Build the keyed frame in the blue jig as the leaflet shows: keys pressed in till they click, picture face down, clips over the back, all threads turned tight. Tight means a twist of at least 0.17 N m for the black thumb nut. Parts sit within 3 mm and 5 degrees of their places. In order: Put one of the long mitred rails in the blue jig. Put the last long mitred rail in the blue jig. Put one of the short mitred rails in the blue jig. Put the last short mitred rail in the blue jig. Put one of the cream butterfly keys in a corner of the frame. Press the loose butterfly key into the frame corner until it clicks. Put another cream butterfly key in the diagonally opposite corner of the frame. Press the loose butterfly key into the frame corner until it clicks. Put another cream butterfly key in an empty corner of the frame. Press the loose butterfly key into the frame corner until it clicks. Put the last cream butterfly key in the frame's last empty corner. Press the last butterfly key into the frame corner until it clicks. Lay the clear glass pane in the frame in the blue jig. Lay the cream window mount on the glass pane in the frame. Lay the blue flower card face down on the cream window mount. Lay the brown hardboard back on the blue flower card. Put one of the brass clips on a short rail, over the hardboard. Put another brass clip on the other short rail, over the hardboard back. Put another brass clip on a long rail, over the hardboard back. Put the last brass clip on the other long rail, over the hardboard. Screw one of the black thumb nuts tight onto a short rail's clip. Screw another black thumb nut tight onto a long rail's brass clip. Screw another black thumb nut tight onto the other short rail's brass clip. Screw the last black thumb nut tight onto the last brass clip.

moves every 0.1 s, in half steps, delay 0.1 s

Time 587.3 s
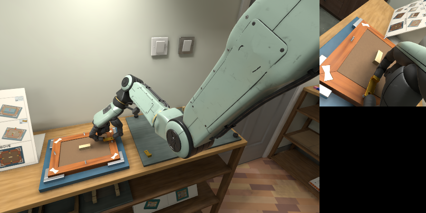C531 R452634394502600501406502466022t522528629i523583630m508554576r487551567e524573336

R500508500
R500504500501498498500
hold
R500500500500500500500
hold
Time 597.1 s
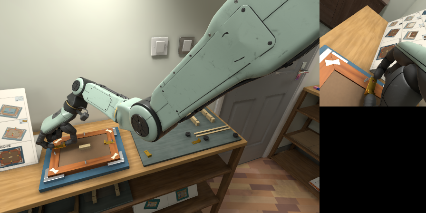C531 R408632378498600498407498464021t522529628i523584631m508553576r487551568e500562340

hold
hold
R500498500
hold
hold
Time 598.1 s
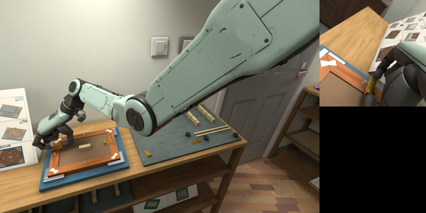C531 R406633378497600498407497463021t522529628i523584631m508553576r487551568e498561341

R511504486
R510508487501500498500
R504506493
R501508498
R500510500
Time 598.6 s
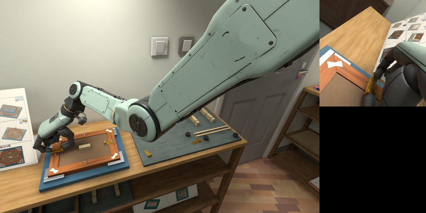C531 R408634376498600499407497463021t522529628i523584631m508553576r487551568e500563338

hold
hold
hold
hold
R500512500
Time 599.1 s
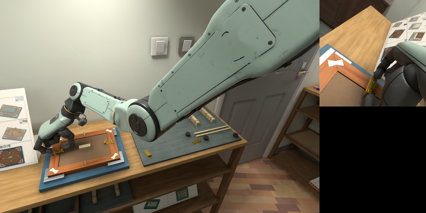C531 R408635376498600499407497463021t522529628i523584631m508553576r487551568e500563339

R500520500
R500514500
hold
hold
hold
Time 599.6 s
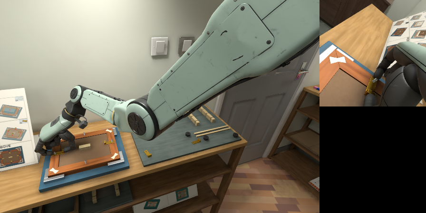C531 R408638376498600499407498463021t522529628i523584631m508553576r487551568e499562339

hold
Rt500502500i500496499
Rt499500500i500499500
Rt500499500i500501500
hold
Rt500499500i500502500
Rt500498500i500502500
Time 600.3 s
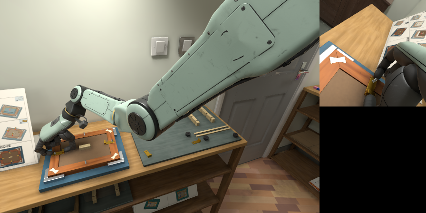C531 R408638376498600499407497463022t522527629i522585631m508553576r487551568e499562339

Rt500495501i500504500
Rt500496500
R500500500t500498500m500499505r500499504
Rm500499508r500498507
R500488500t500501500m500499509r500497508
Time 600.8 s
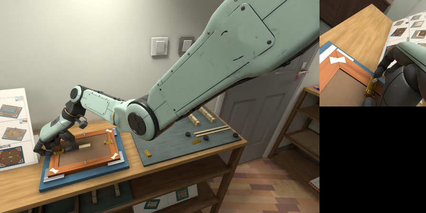C531 R408638376498600499407498463029t522523629i522589631m508552579r487550570e499562339

R500466500m500500507r500499507
R506448501500508500500m500501505r500500505
R519444500500518500500
R531450500500528500500
R544472501500542500500
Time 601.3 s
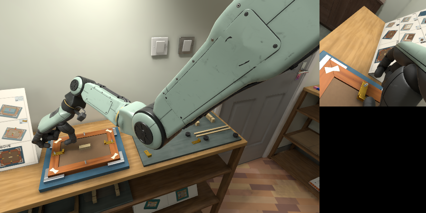C531 R410627376497600499404497471028t522524629i522589631m508553589r487548579e504566336

R553492502500552500500
R557502499498556499500
R556500501501558498500
R556502501501558498500
R556502501501556498500
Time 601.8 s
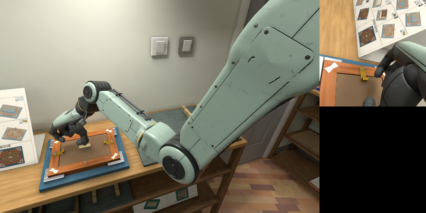C531 R424624376497600500402497521028t522524629i522589631m508553589r487548579e520577322

R557502502501556498500
R556502504500556500500
R555502503500556500500
R556502501499556497500
R556502501499556497500
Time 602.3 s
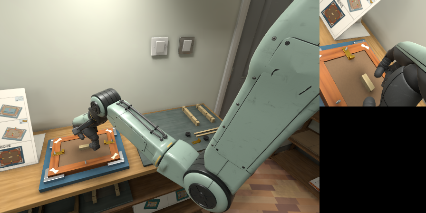C531 R439624377498600501427498568028t522524629i522589631m508553589r487548579e533581310

R556502501501558498500
R557502502501558498500
R555500503499556497500
R556502504499556497500
R555502503499556497500
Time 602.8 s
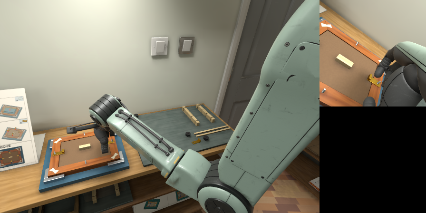C531 R456624378499600501477499597028t522524629i522589631m508553589r487548579e540582304

R556502501499556497500
R557502502499556497500
R557502502499556497500
R556502501498558499500
R555502503498558499500
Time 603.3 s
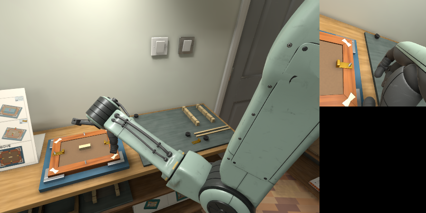C531 R470624378499600501524499597028t522524629i522589631m508553589r487548579e540582303

R555502503499556497500
R555502503499556497500
R557510502499556497500
R560530502498552499500
R555546503498544499500
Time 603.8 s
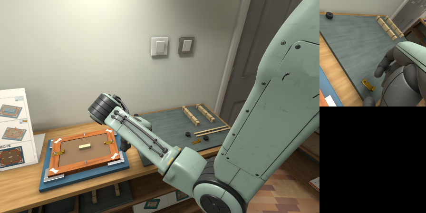C531 R485626379499600501570500571028t522524629i522589631m508553589r487548579e538582305

R541548502499530497500
R525540501499516497500
R512522500498506499500
R503506499
hold
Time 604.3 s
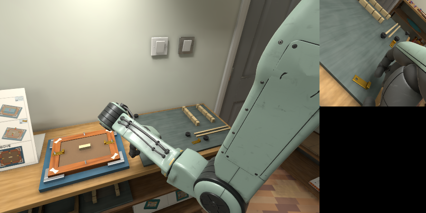C531 R493635379500600500583500556028t522524629i522589631m508553589r487548579e538582306

hold
Rt500503500i500499500
Rt500505500i500495500
Rt500505500i500494500
Rt500504500i500494500
Ri501494500
hold
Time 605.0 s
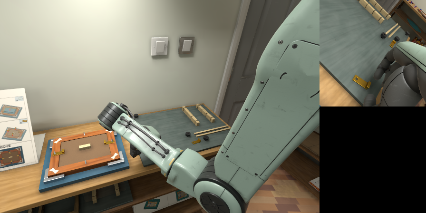C531 R493635379500600500583500556020t522529629i523583631m508553589r487548579e538582306

Rt500502500
Rt500502500
Rt500499500
Rt500500499i500497499m500500499r500500499
R500502500t500502500i500500499m500500501r500500501
Ri500501500r500500501
R502504504m500500501
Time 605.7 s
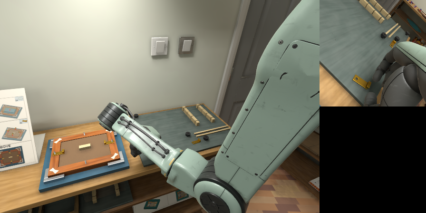C531 R493636379500600500583500556014t522533629i523578630m508553589r487548579e538582306

R511510516500502500500
R519520526
R515532521
R508536514
R503534507
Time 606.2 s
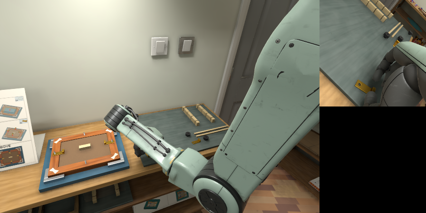C531 R496641383500600499583500555013t522534629i523579631m508553590r487548580e538582307

R502526501
R501514498
R500504500
hold
hold
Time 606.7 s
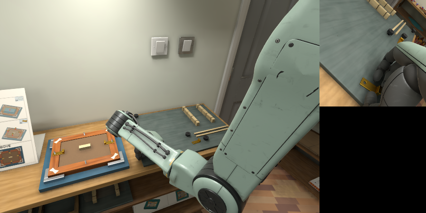C531 R497646384500600500583500555013t522534629i523579630m508553590r487548580e538582307

Rt500502500i500498500
Rt500505500i500495501
hold
Ri500495500
Ri501495500
R498502499t500501500i501495500
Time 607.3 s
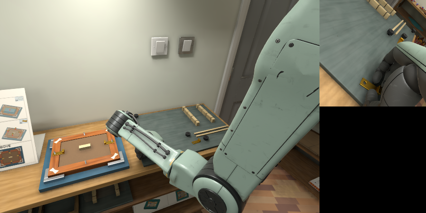C531 R497646384500600500583500555004t522539629i524572630m508553590r487548580e538582307

Rt500502500i501495501
Rt500503500i500495501
Rt500500499i500499500
Rt500503498i500498498m500500498r500500498
Rt501505497i501496497m500499496r500500496
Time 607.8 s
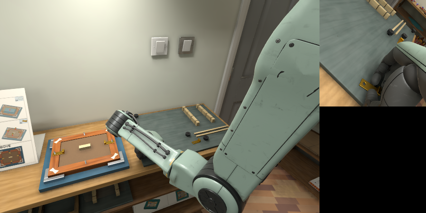C531 R497646384500600500583500555003t522539629i525569631m508553590r487548580e538582307

Rt501506497
R500496500t501507497i501494498m500500496r500500496
R500482500m500500496r500500497
R500470500i501494497m500500496r500500497
R500466500500502500500m500500496r500501497
